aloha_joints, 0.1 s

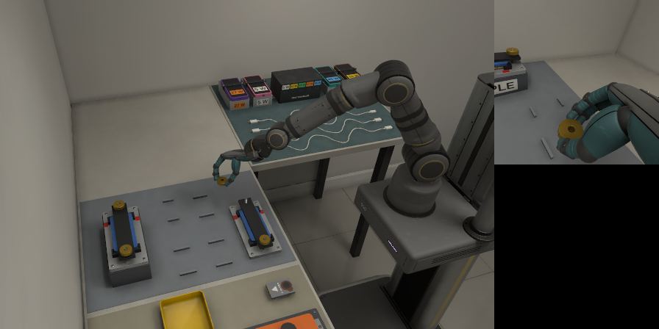R joints 18 26 -6 107 22 1 26, 573 -189 140, 44 26 -86, 52 -86 1, 23, tips 12 21 104, 20 57 105, 6 58 105. Torso joints 558. Base. Camera 838 715 988, -27 -72 -64, -95 32 4
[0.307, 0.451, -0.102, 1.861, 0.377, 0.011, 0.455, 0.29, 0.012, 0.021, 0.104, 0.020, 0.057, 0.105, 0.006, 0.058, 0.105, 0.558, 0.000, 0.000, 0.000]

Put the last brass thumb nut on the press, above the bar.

[0.528, 0.379, 0.099, 2.088, 0.300, -0.126, 0.437, 0.11, 0.013, 0.033, 0.101, 0.019, 0.051, 0.104, 0.006, 0.052, 0.102, 0.558, 0.000, 0.000, 0.000]
